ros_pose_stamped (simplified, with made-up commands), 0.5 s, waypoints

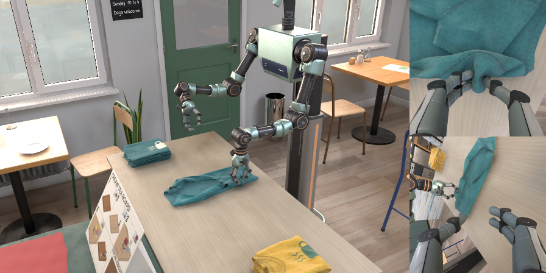R 558 -100 196, 1 73 -69, 47 -61 -64, 40, tips 0 -29 146, 12 28 147, -12 28 147. L 486 266 37, 0 0 -100, -100 -2 0, 18, tips 0 18 146, 12 -16 147, -12 -17 147. Base. Camera 1286 1631 1035, -37 -82 -43, -90 43 -4
right_pose: {position: {x: 0.5581, y: -0.0997, z: 0.1963}, orientation: {x: -0.892, y: -0.222, z: -0.102, w: 0.381}}
right_gripper: {position: 0.0402}
right_thumb: {thumb_x: 0.0000, thumb_y: -0.0292, thumb_z: 0.1458}
right_index: {index_x: 0.0115, index_y: 0.0281, index_z: 0.1469}
right_middle: {middle_x: -0.0115, middle_y: 0.0281, middle_z: 0.1469}
left_pose: {position: {x: 0.4857, y: 0.2663, z: 0.0374}, orientation: {x: 0.716, y: -0.699, z: 0.000, w: 0.000}}
left_gripper: {position: 0.0176}
left_thumb: {thumb_x: 0.0000, thumb_y: 0.0182, thumb_z: 0.1458}
left_index: {index_x: 0.0115, index_y: -0.0164, index_z: 0.1467}
left_middle: {middle_x: -0.0115, middle_y: -0.0166, middle_z: 0.1470}
base: {forward: 0.0000, left: 0.0000, turn_left: 0.000}

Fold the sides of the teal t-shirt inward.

right_pose: {position: {x: 0.5582, y: -0.0998, z: 0.1963}, orientation: {x: -0.892, y: -0.222, z: -0.102, w: 0.382}}
right_gripper: {position: 0.0403}
right_thumb: {thumb_x: 0.0000, thumb_y: -0.0293, thumb_z: 0.1458}
right_index: {index_x: 0.0115, index_y: 0.0282, index_z: 0.1468}
right_middle: {middle_x: -0.0115, middle_y: 0.0282, middle_z: 0.1469}
left_pose: {position: {x: 0.4849, y: 0.2663, z: 0.0474}, orientation: {x: 0.716, y: -0.699, z: 0.000, w: 0.001}}
left_gripper: {position: 0.0359}
left_thumb: {thumb_x: 0.0000, thumb_y: 0.0265, thumb_z: 0.1458}
left_index: {index_x: 0.0115, index_y: -0.0258, index_z: 0.1465}
left_middle: {middle_x: -0.0115, middle_y: -0.0257, middle_z: 0.1469}
base: {forward: 0.0002, left: 0.0001, turn_left: 0.000}
